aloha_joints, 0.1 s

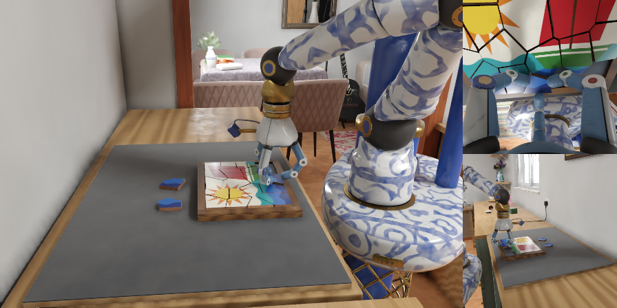R joints -30 40 -108 141 43 62 82, 190 -219 36, -2 0 -100, -99 14 2, 30, tips 0 -25 132, 19 10 132, -19 10 132. Torso joints 469. Base. Camera 941 0 407, -85 -37 -37, -39 92 0
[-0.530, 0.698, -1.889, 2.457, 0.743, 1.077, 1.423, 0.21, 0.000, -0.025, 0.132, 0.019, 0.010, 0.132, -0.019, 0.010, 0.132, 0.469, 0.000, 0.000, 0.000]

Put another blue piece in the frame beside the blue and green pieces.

[-0.528, 0.697, -1.882, 2.461, 0.749, 1.070, 1.423, 0.11, 0.000, -0.020, 0.130, 0.014, 0.005, 0.127, -0.015, 0.008, 0.130, 0.469, 0.000, 0.000, 0.000]
